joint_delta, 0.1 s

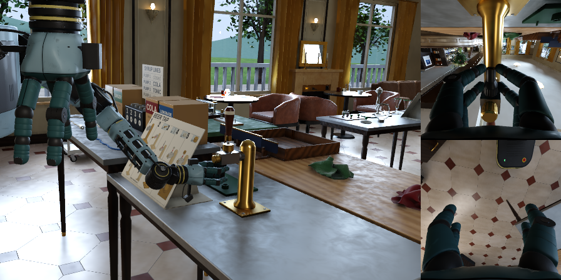R joints 122 75 -97 120 -71 106 137, 372 -300 420, 0 0 -100, 0 100 0, 112, tips 19 -66 131, 19 66 131, -19 66 131, -19 -66 131. L joints 32 59 -76 77 -45 -61 45, 569 508 141, 85 52 -7, -52 85 0, 14, tips 19 15 131, 19 -15 131, -19 -18 132, -19 18 132. Torso joints 810. Base. Camera 582 -811 544, -4 98 -22, 100 5 4

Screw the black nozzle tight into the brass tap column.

Ri500500500 L500500500499500501500486t500496496i500510494m500514492r500486493 B500500500
